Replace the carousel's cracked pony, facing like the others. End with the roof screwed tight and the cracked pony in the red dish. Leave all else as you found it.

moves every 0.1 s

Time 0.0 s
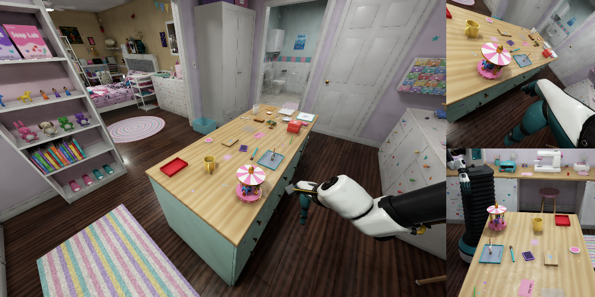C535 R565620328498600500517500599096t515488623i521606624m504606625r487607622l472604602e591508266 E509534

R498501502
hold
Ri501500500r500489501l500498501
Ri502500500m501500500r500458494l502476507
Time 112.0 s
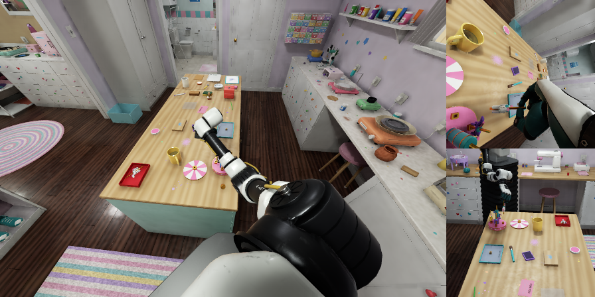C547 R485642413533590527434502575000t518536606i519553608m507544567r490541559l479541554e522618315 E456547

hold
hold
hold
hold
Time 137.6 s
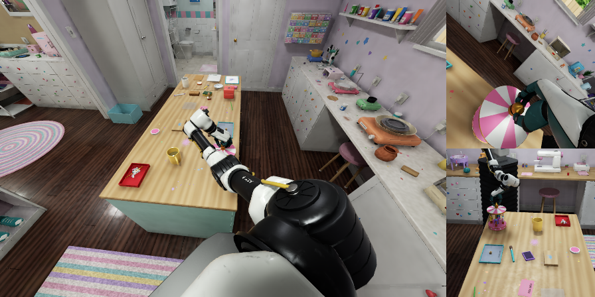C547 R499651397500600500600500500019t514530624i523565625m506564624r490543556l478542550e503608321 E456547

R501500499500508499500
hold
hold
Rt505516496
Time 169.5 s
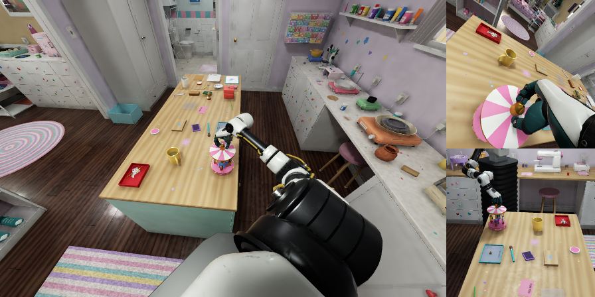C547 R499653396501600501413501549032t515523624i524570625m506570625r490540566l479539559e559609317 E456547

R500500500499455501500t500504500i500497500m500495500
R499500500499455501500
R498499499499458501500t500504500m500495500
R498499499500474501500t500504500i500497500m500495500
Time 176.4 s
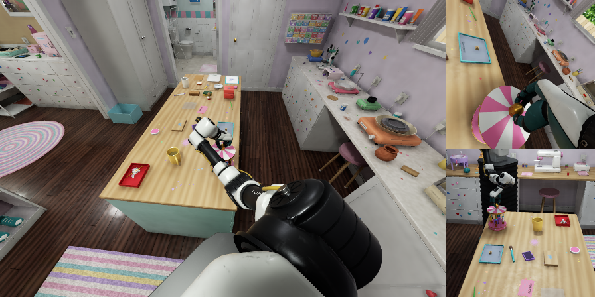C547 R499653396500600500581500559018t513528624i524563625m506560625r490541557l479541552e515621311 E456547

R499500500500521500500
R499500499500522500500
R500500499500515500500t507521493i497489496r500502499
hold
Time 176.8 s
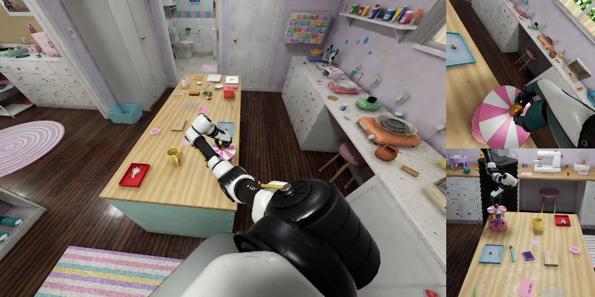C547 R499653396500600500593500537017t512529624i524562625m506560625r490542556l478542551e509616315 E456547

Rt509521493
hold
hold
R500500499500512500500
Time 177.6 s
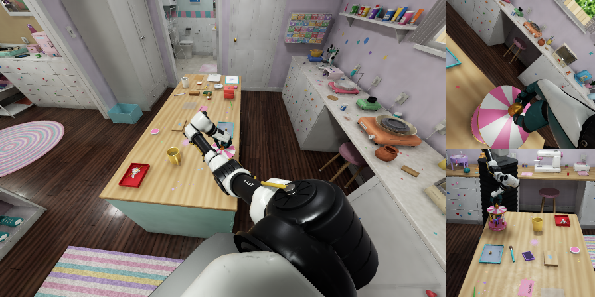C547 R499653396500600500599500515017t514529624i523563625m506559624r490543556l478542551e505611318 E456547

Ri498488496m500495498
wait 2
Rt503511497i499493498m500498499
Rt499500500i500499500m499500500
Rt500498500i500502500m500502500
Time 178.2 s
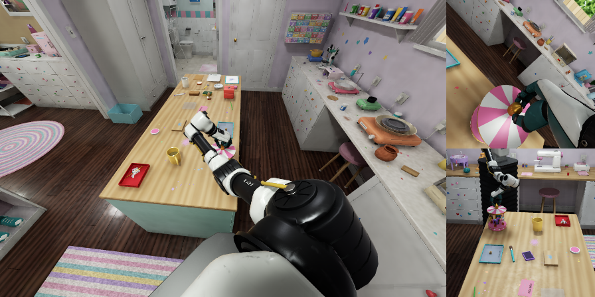C547 R499653396500600500599500515018t515528624i524564626m506559624r490543556l478542551e505611318 E456547

Rt500496500i500504500m500504500
Rt501493500i500508500m500511501r500499502l500499501
Rm500510501r500496503l501497503
Rt500497500i500504500r500499505l501498505
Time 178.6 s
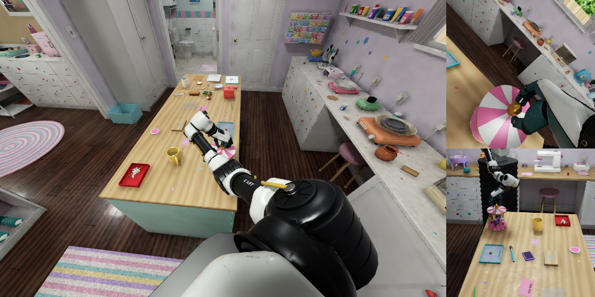C547 R499652396500600500599500515033t515522624i524571626m506569625r490542557l478540552e505611318 E456547

Rr500499503
Rt500501500m500501500r500501505l500500502
Rl500500502
R499495499t500489500i500511500m500512500
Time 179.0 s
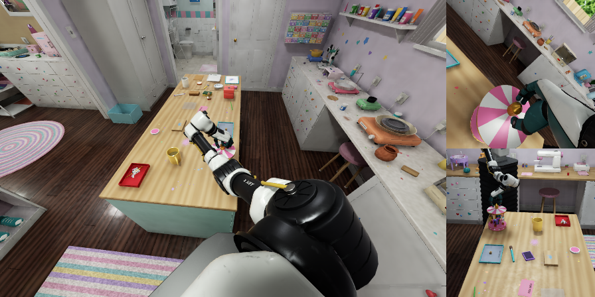C547 R499653396500600500599500515035t515521624i524572626m506571625r490541563l479539556e505611318 E456547

R499485499t500483500i500517500m500518500r500500502l500500502
R501474499502499499500
R503468499504496498500l500500502
R511465500508493497500r500499501
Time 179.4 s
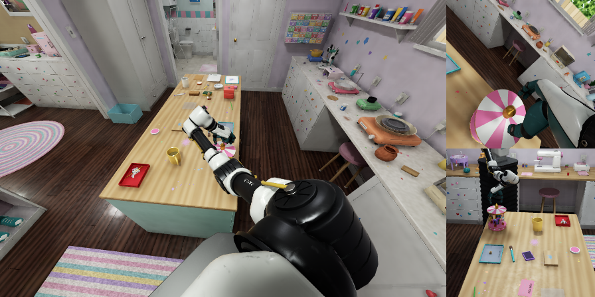C547 R500643397501600503599499517068t515505624i524588626m506589625r490541565l478539558e506611319 E456547

R524464503512490495500
R538471506514489494500
R548482508514488493500
R551492509514489492500
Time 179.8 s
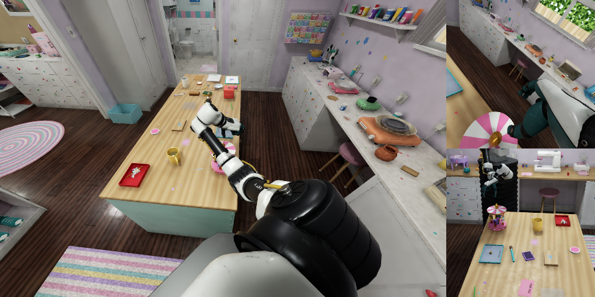C547 R514631400507598521594487530070t515504624i524589626m506589625r490540566l478539559e521618316 E456547

R553499510514489491500
R552504510514489491500
R551507509514489491500
R546508508513490491500
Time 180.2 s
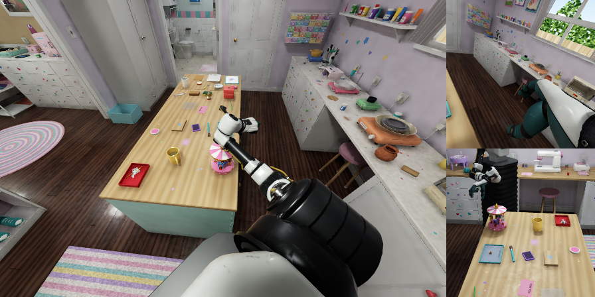C547 R533631405513591539587471539070t515504624i524589626m506589625r490540566l478539559e550619310 E456547

R537509507510492492500
R524507505507494495500
hold
R502501500
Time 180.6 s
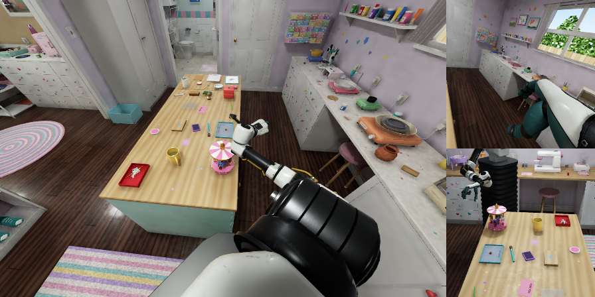C547 R547634408516584552579458544070t515504624i524589626m506589625r490540566l478539559e565614306 E456547

hold
hold
hold
hold
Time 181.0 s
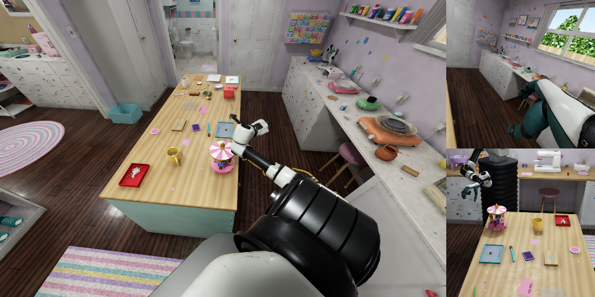C547 R547634408516584552579458544070t515504624i524589626m506589625r490540566l478539559e565614306 E456547

hold
hold
hold
hold
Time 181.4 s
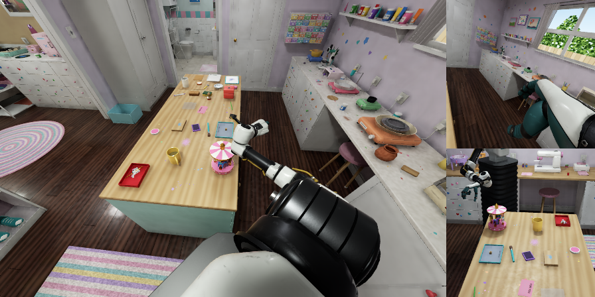C547 R547634408516584552579458544070t515504624i524589626m506589625r490540566l478539559e565614306 E456547

done
